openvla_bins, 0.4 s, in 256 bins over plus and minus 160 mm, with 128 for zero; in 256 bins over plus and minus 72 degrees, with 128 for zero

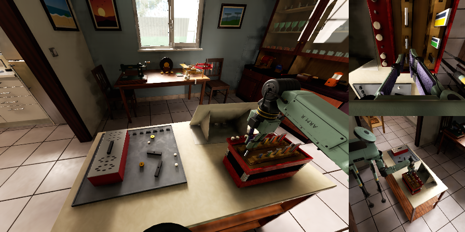R 334 117 510, 0 82 58, 18 57 -80, 12. Base. Camera 572, 0 -82 -58

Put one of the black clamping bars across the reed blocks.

87 115 116 128 119 122 55 128 128 128
